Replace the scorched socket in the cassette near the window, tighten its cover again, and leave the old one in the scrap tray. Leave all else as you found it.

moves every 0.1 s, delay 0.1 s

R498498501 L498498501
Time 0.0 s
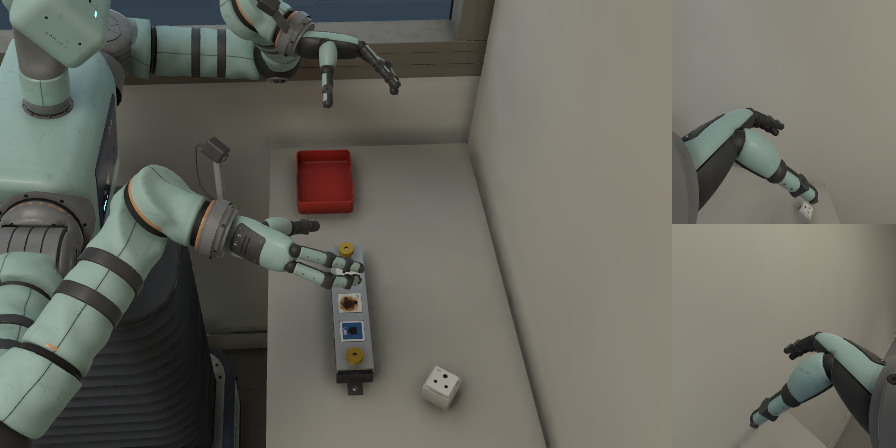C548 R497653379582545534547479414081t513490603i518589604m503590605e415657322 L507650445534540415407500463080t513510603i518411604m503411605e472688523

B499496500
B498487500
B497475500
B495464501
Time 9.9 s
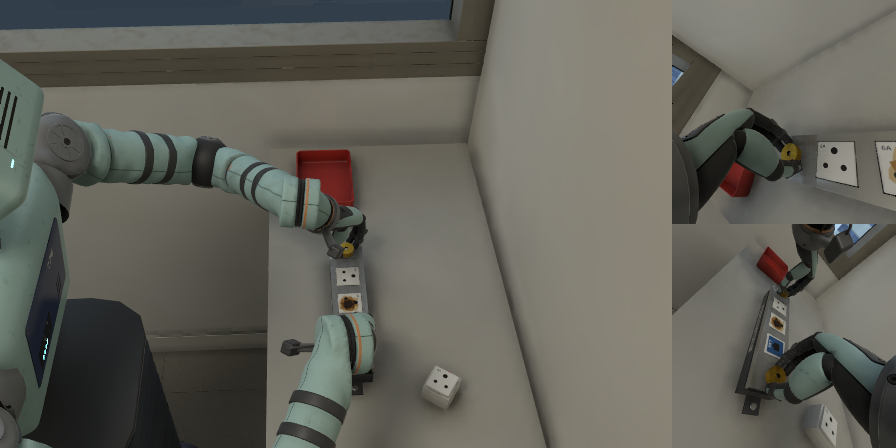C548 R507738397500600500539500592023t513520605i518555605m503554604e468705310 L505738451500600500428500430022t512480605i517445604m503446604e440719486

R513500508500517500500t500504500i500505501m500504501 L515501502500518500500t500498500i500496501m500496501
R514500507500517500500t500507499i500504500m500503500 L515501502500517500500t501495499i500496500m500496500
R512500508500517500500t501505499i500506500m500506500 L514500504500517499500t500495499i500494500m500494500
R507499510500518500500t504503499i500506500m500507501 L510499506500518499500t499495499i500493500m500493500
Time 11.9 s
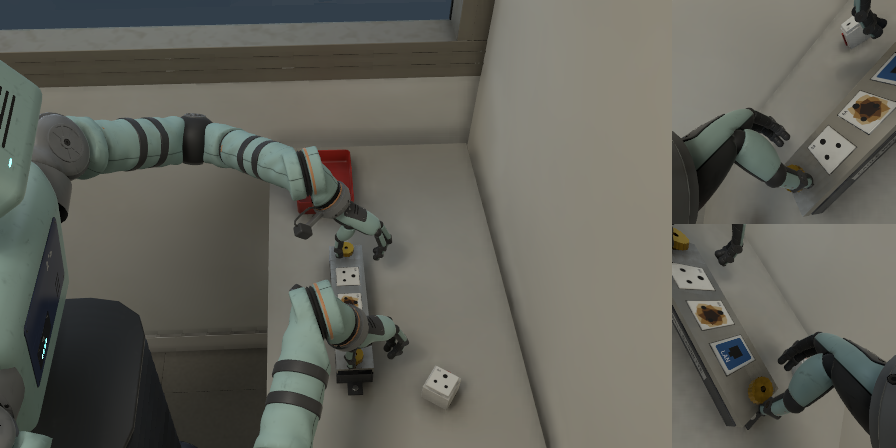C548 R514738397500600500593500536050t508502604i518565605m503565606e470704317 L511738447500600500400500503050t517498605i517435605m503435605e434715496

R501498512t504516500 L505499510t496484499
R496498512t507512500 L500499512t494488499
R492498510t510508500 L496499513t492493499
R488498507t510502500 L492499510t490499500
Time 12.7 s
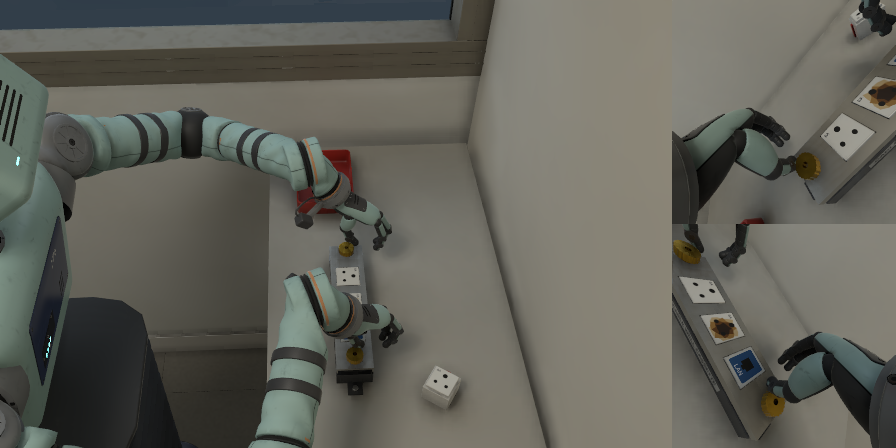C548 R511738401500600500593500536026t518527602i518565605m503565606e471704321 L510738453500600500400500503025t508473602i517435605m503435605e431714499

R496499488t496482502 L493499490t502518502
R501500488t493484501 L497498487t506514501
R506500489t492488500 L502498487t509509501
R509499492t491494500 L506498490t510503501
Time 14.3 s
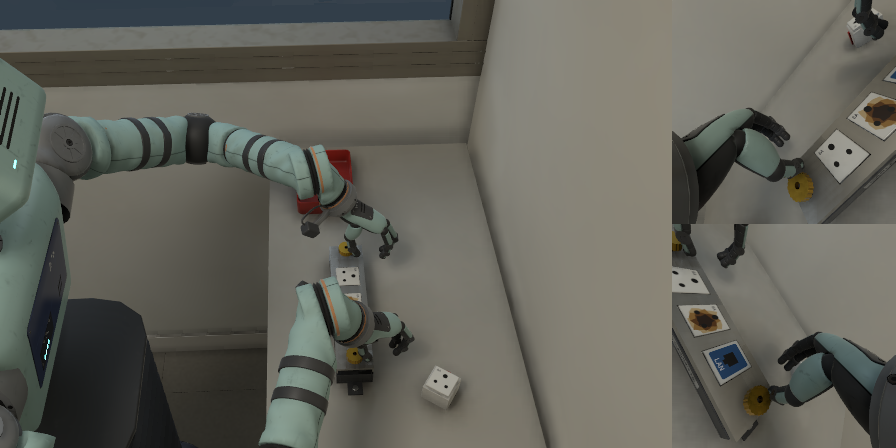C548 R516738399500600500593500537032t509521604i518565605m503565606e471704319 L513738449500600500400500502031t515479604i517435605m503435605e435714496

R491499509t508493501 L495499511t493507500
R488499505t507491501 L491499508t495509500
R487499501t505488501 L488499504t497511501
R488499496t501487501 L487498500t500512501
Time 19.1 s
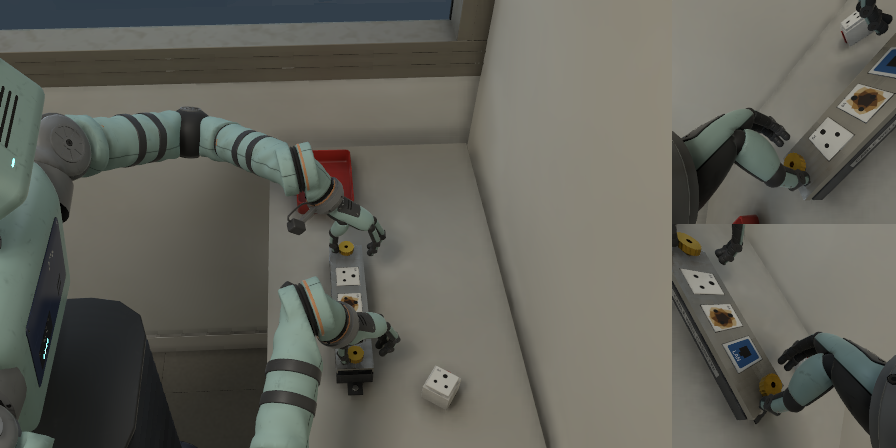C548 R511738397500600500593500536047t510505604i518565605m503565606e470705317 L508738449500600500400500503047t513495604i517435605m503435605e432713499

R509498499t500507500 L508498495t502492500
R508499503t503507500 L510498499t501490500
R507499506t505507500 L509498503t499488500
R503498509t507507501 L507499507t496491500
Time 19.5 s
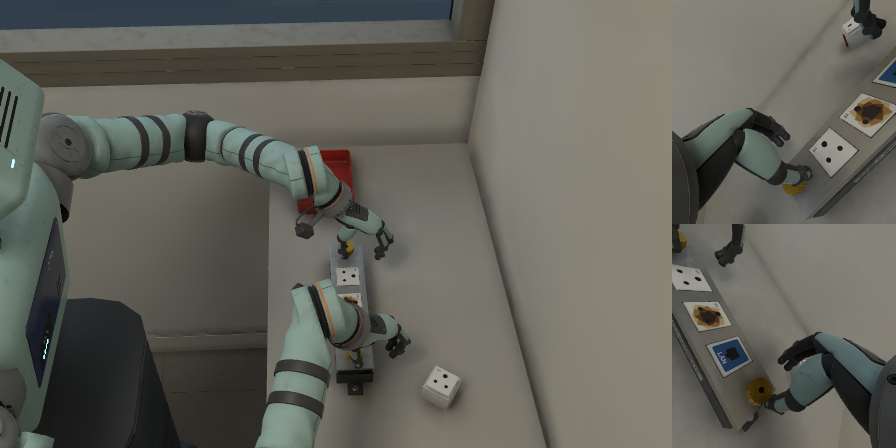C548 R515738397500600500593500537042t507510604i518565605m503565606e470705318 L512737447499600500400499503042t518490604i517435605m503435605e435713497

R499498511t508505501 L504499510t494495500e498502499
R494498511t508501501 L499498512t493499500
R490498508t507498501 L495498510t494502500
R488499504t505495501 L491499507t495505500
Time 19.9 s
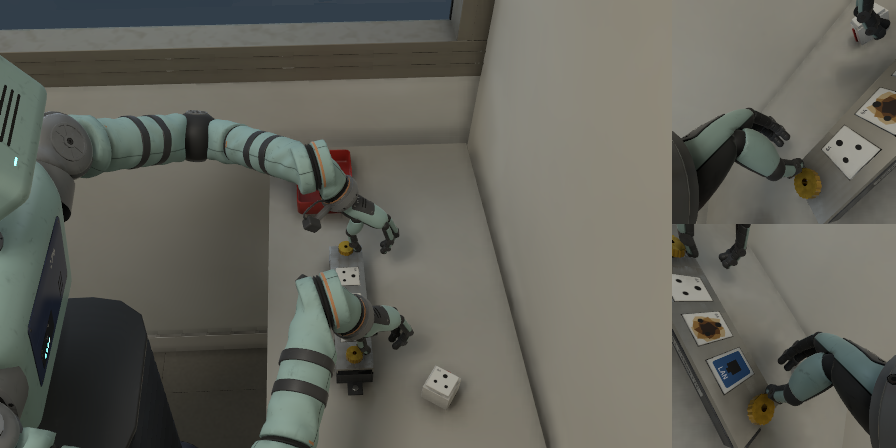C548 R515737401500600500593500537032t513521604i518565605m503565606e471704321 L513737451500600500400500503031t514479604i517435605m503435605e434713497

R488500500t502492501 L489499503t497508500
R489500495t499491500 L488499499t499510501
R491499491t497492500 L489499496t502511501
R495498489t495494500 L492498493t504508501
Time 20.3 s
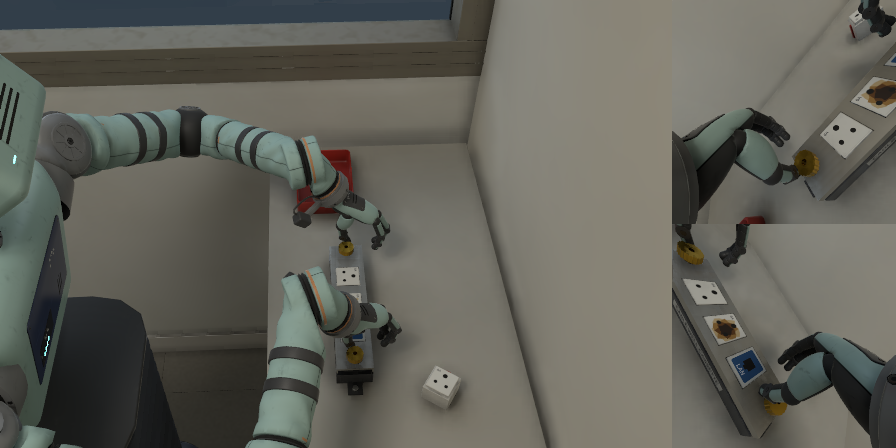C548 R511738401500600500593500536039t519514605i518565605m503565606e470705321 L509738453500600500400500503037t508485604i517435605m503435605e431713499

R499499489t494497500 L495498490t505504501
R503499490t493500500 L499499490t505501500
R506499492t494504499 L503499491t505498500
R508499496t496506499 L506499493t504495500
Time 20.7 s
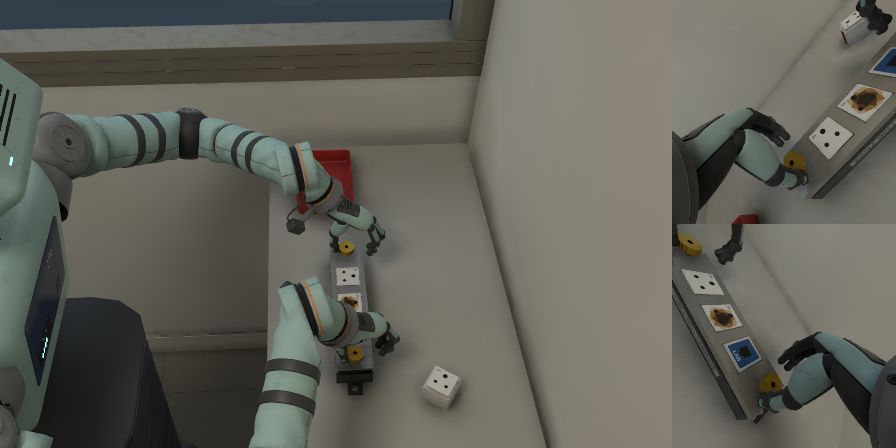C548 R511737397500600500593500536047t513506605i518565605m503565606e470705317 L508737449500600500400500503046t512494605i517435605m503435605e431714499

R509499499t498508499 L508499495t502493500
R508498504t501508500 L509498500t499492500
R507498507t503507500 L508498504t497493500
R503498510t505506501 L506499507t495494500
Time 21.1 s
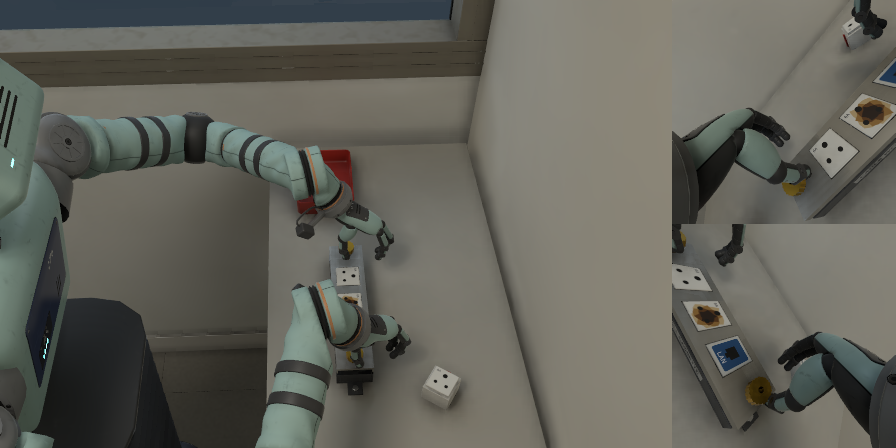C548 R514738397500600500593500537042t507511604i518565605m503565606e470705318 L511737447500600500400500503042t518490605i517435605m503435605e434714496

R499498510t506503501 L504499510t493496500
R495498510 L499499511t492499500
R491498508t506497501 L495499510t493503500
R488499504t505494501 L491499507t494506500
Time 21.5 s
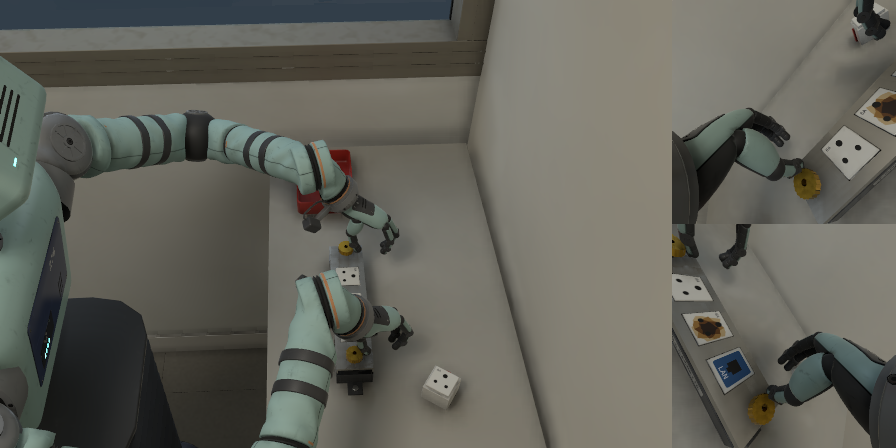C548 R515737401500600500593500537032t512520604i518565605m503565606e471704321 L514737451500600500400500502031t514479604i517435605m503435605e434713497

R488499500t503492501 L488499504t496508500
R489499495t500491501 L488498499t499510500
R490499490t498491500 L488498495t502509501
R488499486t496494500 L484498492t504507501
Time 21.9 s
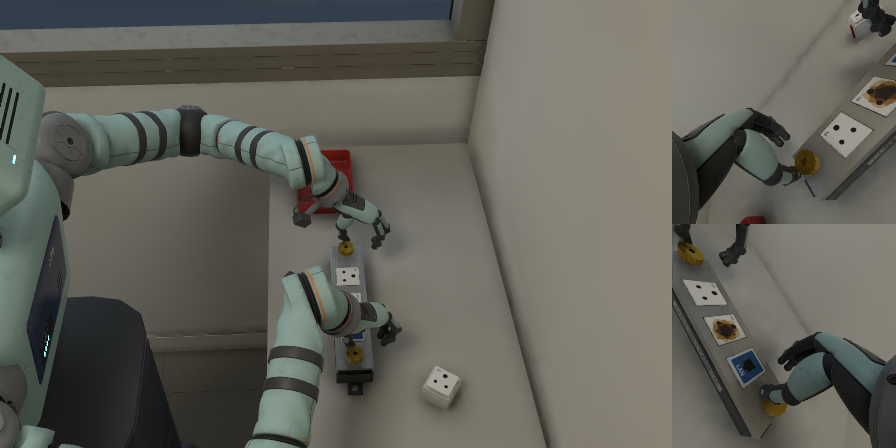C548 R511737401500600500593500536038t518514605i518565605m503565606e470705321 L509737453500600500400500503039t506486604i517435605m503435605e431713499

R486498485t495496499 L482498491t506503501
R490498490t496500500 L487498495t505500500
Rt498502500 Lt503497500
R498499499t499503500 Lt501496500
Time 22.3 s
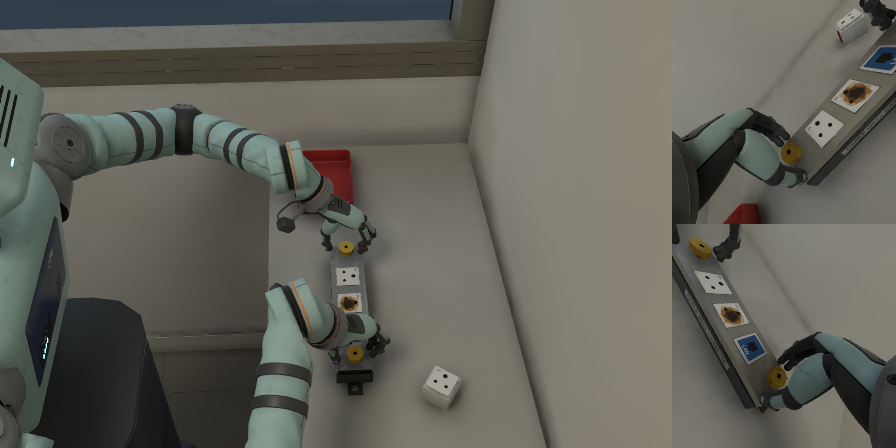C548 R506737397500600500593500536043t513510604i518565605m503565606e469706316 L504737450500600500400500503043t512490605i517435605m503435605e429713501

hold
Rt500503500i500497500m500497500 Lt500497500i500502500m500503500
R499498499t500508500i500491500m500491500 Lt500493500i500508500m500508500
Rt500512500i500488500m500487500 Lt500488500i500512500m500512500
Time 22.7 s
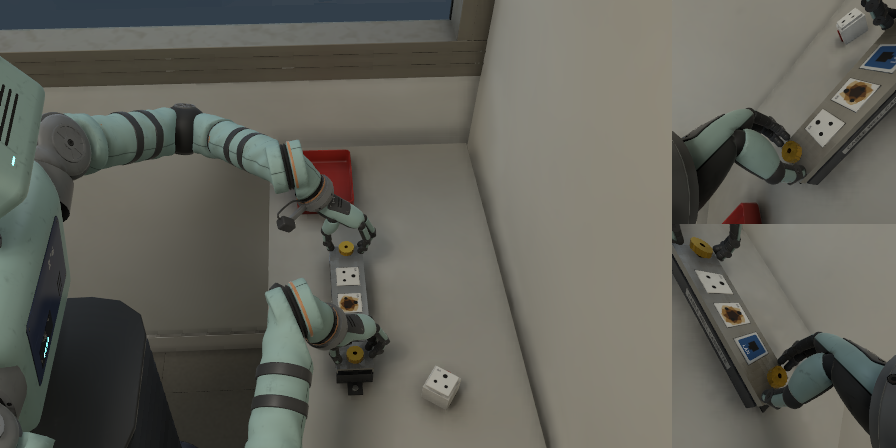C548 R506737397500600500593500536038t513513605i518564605m503564606e469706316 L504737451500600500400500503038t513487605i517436605m503436605e428713501

Rt500512500i500492500m500494500 L499498499t500488500i500511500m500510500
Rt500507500i500494500m500494500 Lt500493500i500505500m500505500
Rt500501499i500497499m500498499 Lt500499499i500502499m500500499
Rt500504498i500494498m500497498 Lt501495498i500504498m501501499
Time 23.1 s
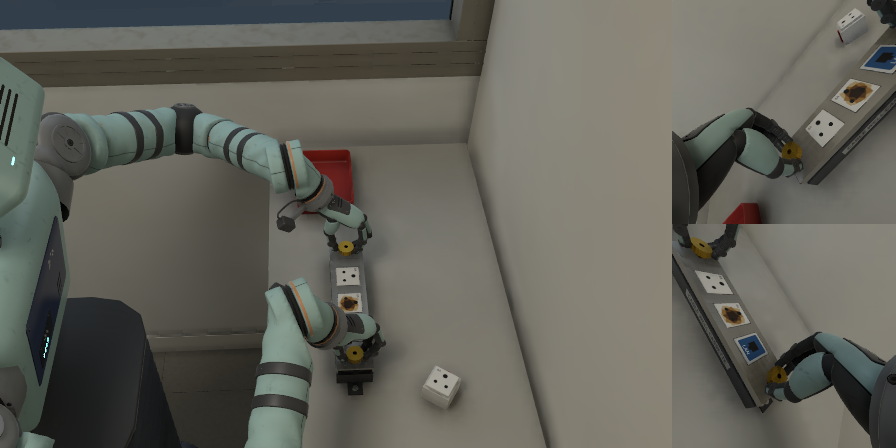C548 R506737397500600500593500536022t513521605i518556606m503555606e469706316 L504737451500600500400500503022t513479605i518444606m503445606e429713501

Rt501509497i500492497m501496498 Lt501490497i500507498m501502499
R499499499500496500500t501511498 L499498499500496500500t501489497
R499498499500479500500t501511497 L499498499500479500500i500508498m500503499
R499498499500461500500i499493498m500497499 L499498499500461500500e520507481
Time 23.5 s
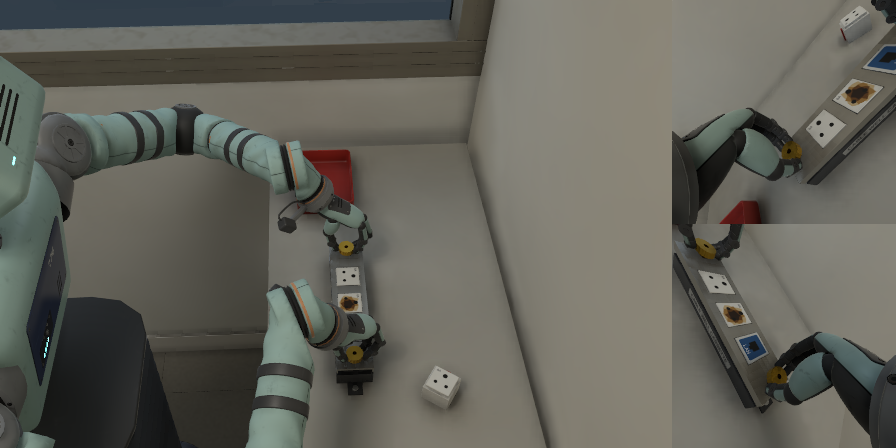C548 R506737397500600499590501543020t513521604i518555605m504554605e469706315 L504737451499600500400499496021t513478604i518444605m504445605e429713501

R499496498501457500500 L499496498500457500500m500504499
R499494499501463500500t501510498 L499494498500463499500i499508498
R499490500501478499500 L499490499501478499500
R499487498501494500500 L499488501501493500500
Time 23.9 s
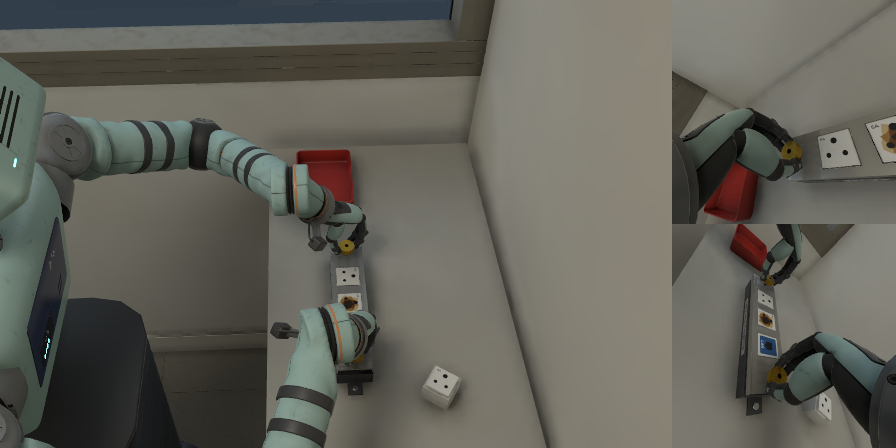C548 R506736397500600500553500585020t513522604i518555605m503554605e468704309 L504736451500600499418500443020t513478604i518444605m504446605e437715493

R500486491500506500500 L498486508500505500500
R502487482500514500500 L497487517500514500500
R504493472500523500500 L497493527500523501500
R506501466500529500500 L497501533500529500500
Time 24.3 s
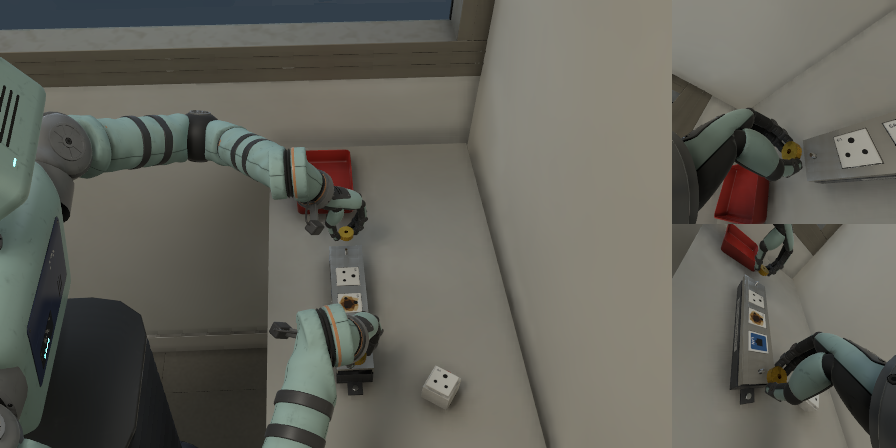C548 R507731391500600500563499577020t513522604i518555605m503554605e468701306 L503732456500600500412500453020t513478604i518444605m504446605e436713496

R505512470500529500500 L497512530500529499500
R504523478500525500500 L498522522501526499500e469511511
R502532488500520500500 L499530512501521500500e477516502
R500534496499515500500 L500533503500515500500
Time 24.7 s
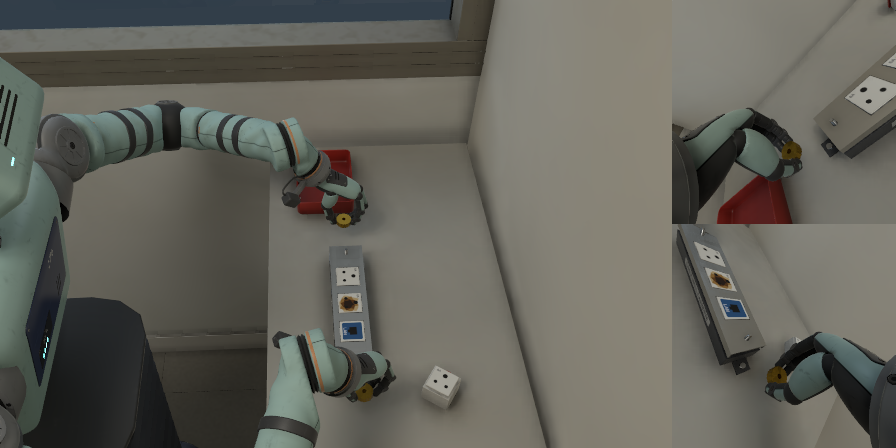C548 R510739380500600501589499546020t513522604i518555605m503554605e465703298 L503739468500600500400500492020t513478604i518444605m504446605e421714505

R499526499499508500500 L499525499500508499500
R499514499 L498515499
R498505499 L498506498
L499500498500500500500t502490498m500503499
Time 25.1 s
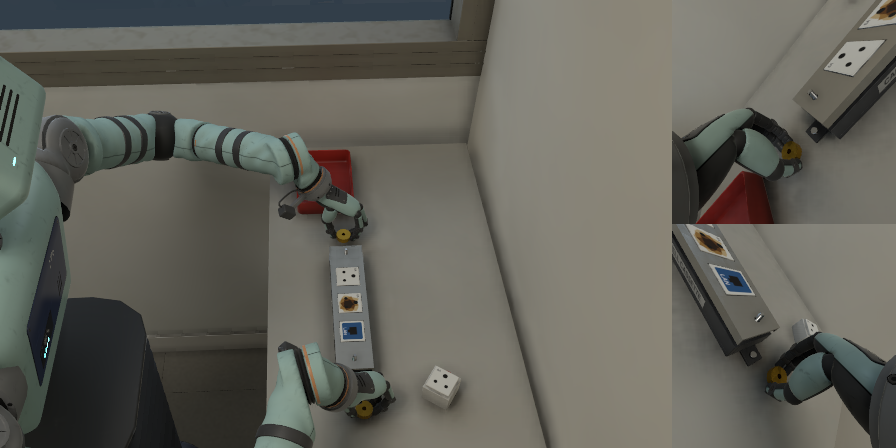C548 R510749379500600500593500536020t513522604i518555605m503554605e463710300 L503749468500600500400500503020t513478604i518444605m504446605e415720504

hold
hold
Rt501508498i500494498m500497499 Lt501492498i500506498m500502499
Rt500503500i500498500m500499500 L499497500t500497500i500502500m500501500
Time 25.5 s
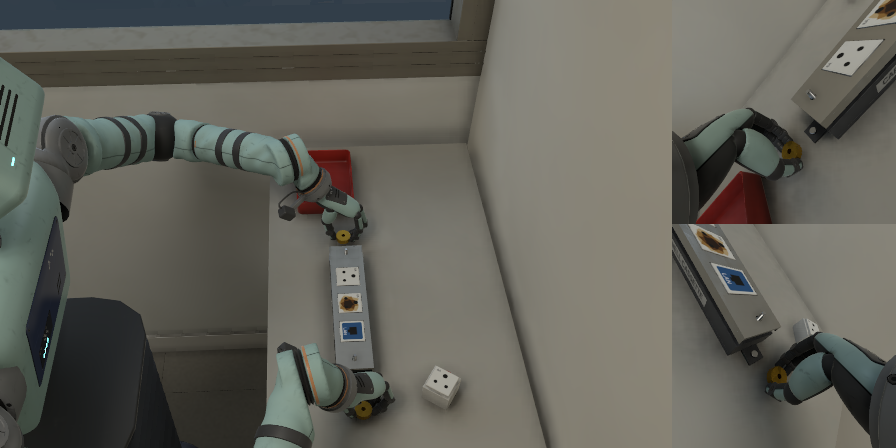C548 R510749379500600500593500537020t513522604i518555605m503554605e463710300 L503749468500600500400500503020t514478604i518445605m504446605e416720504

R499497499t500499500i500501500m500501500 Lt500501500i500499500m500499500
Rt500499500i500502500m500502500 L499496499t500501500i500499500m500498500
R499497499t500498500i500502500m500502500 L499496499t500502500i500498500m500498500
R499494500t500498500i500502500m500503500 L499492499t500502500i500497500m500497500
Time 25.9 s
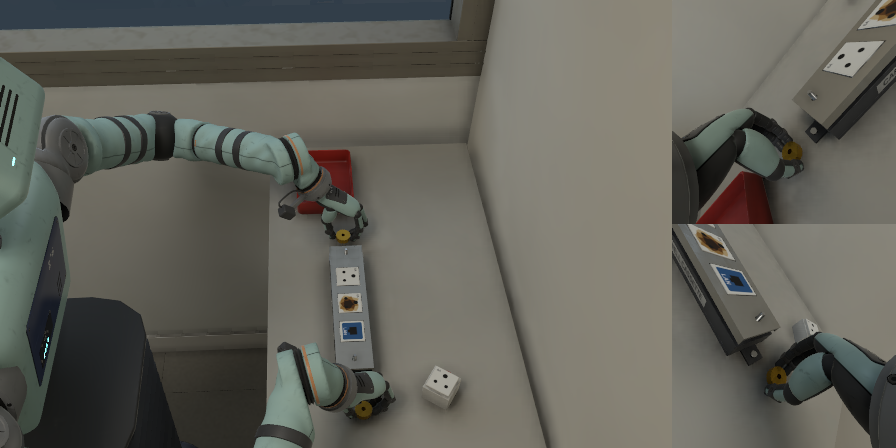C548 R510749379500600500593500537024t513520605i518557605m503555605e463710300 L503749468500600500400500503024t513480605i518443605m503445605e416720504

R500480500t500495500i500506500m500507500 L499474498t500505500i500494500m500493500
R502467500500499500500t500490500i500511500m500512500 L500458494499500499500t500510500i500489500m500487500
R512465503500492500500t500485500i500515500m500516500 L500460480493499495500t500515500i500485500m500484500
R525470507500484500500t500482500i500517500m500518500 L500471464486498489500t500518500i500483500m500482500
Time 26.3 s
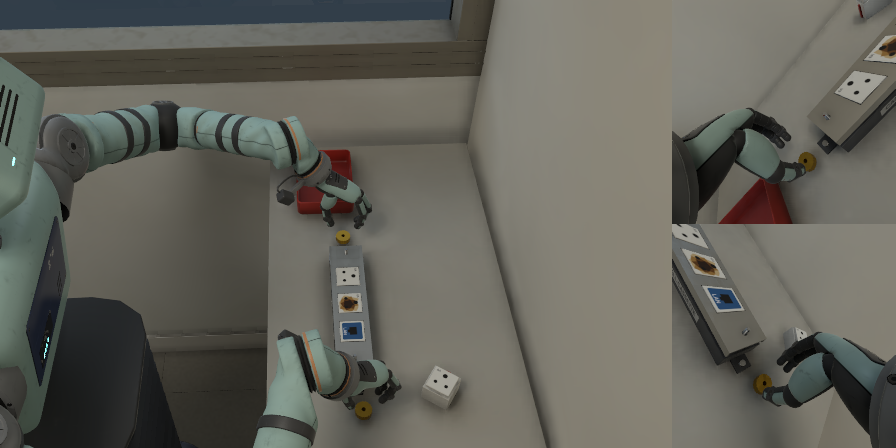C548 R511739380500600500592500539039t513513605i518565606m503564605e465706300 L503737466502600498400502502039t513487605i518435606m503435605e418715506

R537479511500477500500t500484500i500516500m500517500 L500483454483498486500t500516500i500484500m500484500
R546488514501472500500 L500491450484498488500e503531476
R550498514501470500500 L502499448496497498500e525520469
R548504513501472499500 L504506446509497509500e549503463
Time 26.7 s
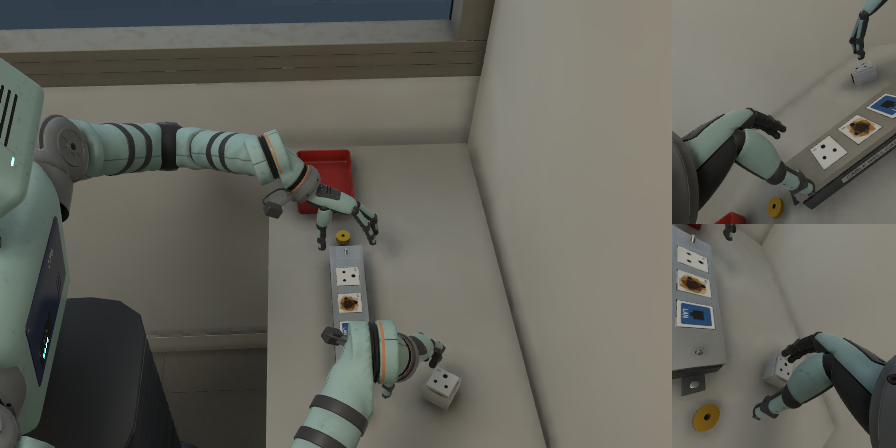C548 R529732385499600500572501569075t513495605i518583606m503583606e470699307 L504731445518596477402518497075t513505605i518417606m503418605e420723500

R532504508501481499500 L505509445516498514500e557494456
R514502503500491499500 L503509449517498514500
L500503468511499508500
R498498500
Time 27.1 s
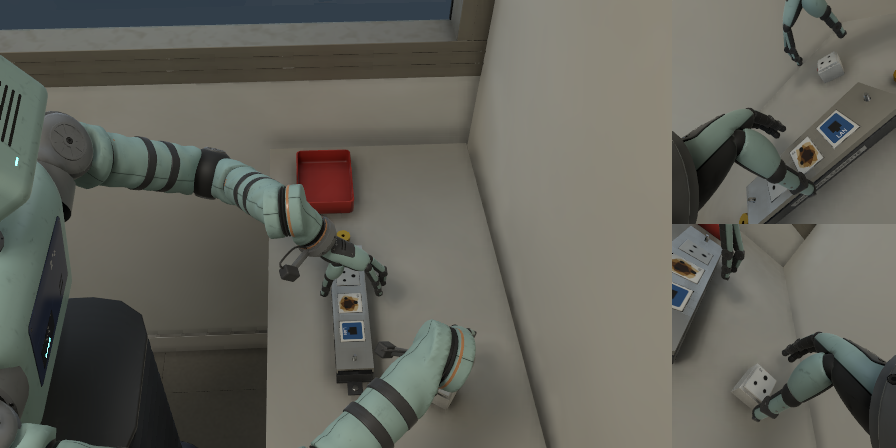C548 R541734388499600500553500585076t513495605i518583606m503584606e473696322 L506735424501600499400501495076t513505605i518416606m503417605e441722481

R497498501500500499500 L498498500
hold
hold
hold
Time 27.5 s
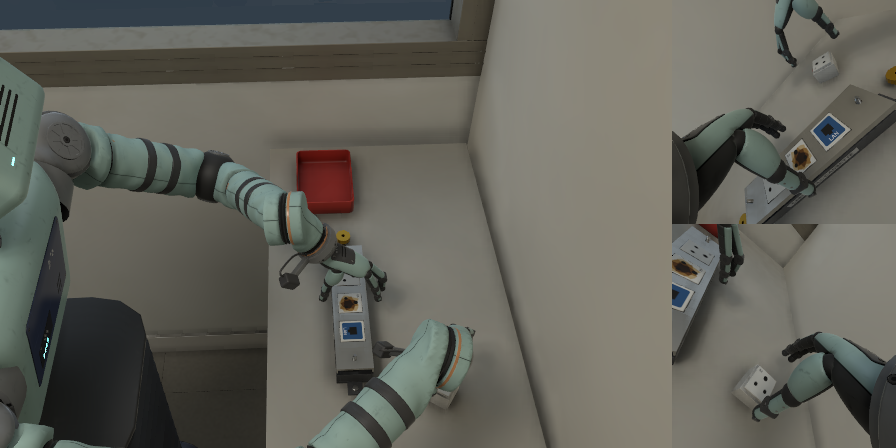C548 R541734389500600500553500585076t513495605i518583606m503584606e473696322 L505735423500600500400500495076t513505605i518416606m503417605e443721478

R497510499 L499506500
R495521500 L499513500
R496522500 L499512500
R497517500 L499509500
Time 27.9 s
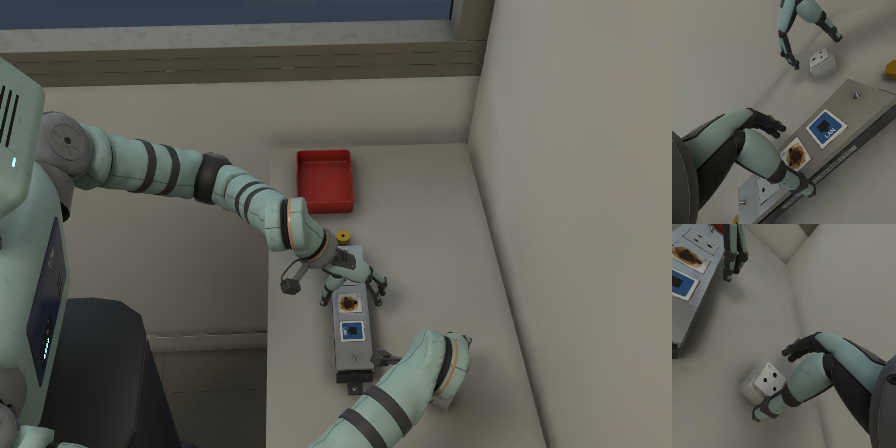C548 R540740388500600500553500585076t513495605i518583606m503584606e472699322 L505739423500600500400500495076t513505605i518416606m503417605e442723479

R498510500
hold
hold
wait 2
R498498500
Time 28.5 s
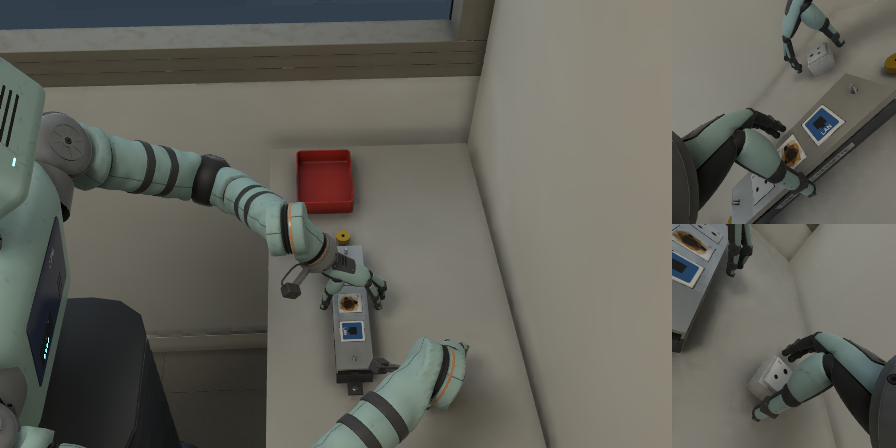C548 R540744389500600500553500585076t513495605i518583606m503584606e472702322 L505741423500600500400500495076t513505605i518416606m503417605e441724479

hold
R498498500
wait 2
Rt500502500i500498500m500498500 Lt500498500i500502500m500503500
Rt500508500i500492500m500492500 Lt500492500i500508500m500508500
Rt500511500i500489500m500489500 Lt500489500i500511500m500512500
Rt500510500i500490500m500489500 Lt499490500i500510500m500512500
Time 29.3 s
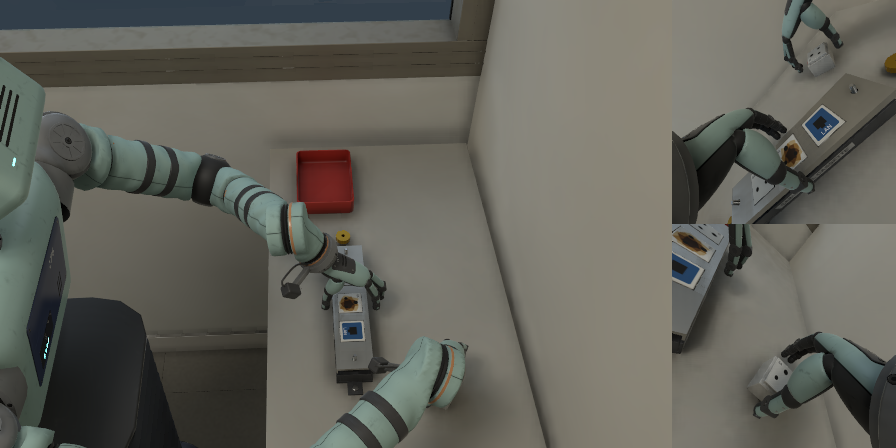C548 R539744389500600500553500585067t513499605i518578606m503579606e472702322 L505741423500600500400500495066t513501605i518421606m503422605e441724479

Rt500509500i500490500m500488500 Lt499491500i500508500m500505500
Rt500510500i500490500m500489500 Lt500503500i500503500m500500499
Rt500509500i500496500m500495500 Lt500496500i500501500m500502500
Rt500498500i500498500m500499500 Lt501485499i499507499m500506499
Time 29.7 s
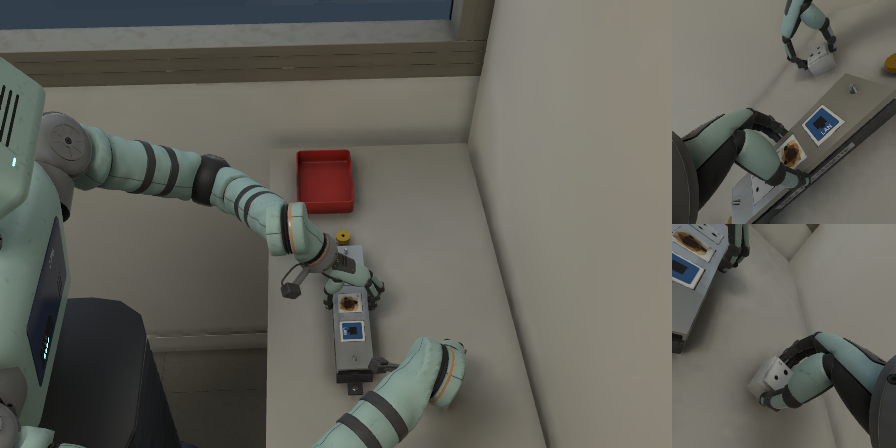C548 R539744389500600500553500585044t513510605i518566606m503567606e472702322 L505741423500600500400500495056t513497605i518428606m503427605e441724479

Rt500506499i499495499m500496499 Lt501474497i499513499m500509499
Rt500516498i499488498m501492498 Lt502473496i499515498m500509498
R498497499t501525495i499484496m501490497 Lt502473496i500517498m500512498
R498494499i500486497 L499495500
R499491500t502527494i500484496m500488497 L499490500
